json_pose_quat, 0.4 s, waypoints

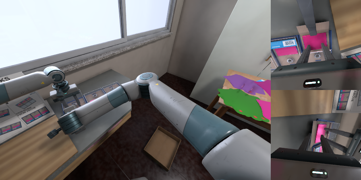R 539 274 37, 63 32 -71, 63 32 71, 43. L 614 313 33, 0 0 -100, -46 89 0, 49. Base. Head -9 40. Camera 139 -11 553, 75 -12 -65, -16 -99 0
{"right": {"position": [0.539, 0.274, 0.037], "rotation": [0.199, 0.481, 0.789, 0.326], "gripper": 0.043}, "left": {"position": [0.614, 0.313, 0.033], "rotation": [0.002, 0.237, -0.972, 0.001], "gripper": 0.049}, "base": [0.000, 0.000, 0.000], "head": [-0.161, 0.706]}

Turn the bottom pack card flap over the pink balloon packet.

{"right": {"position": [0.547, 0.279, 0.050]}, "left": {"position": [0.612, 0.313, 0.023], "rotation": [0.001, 0.238, -0.971, 0.001]}}
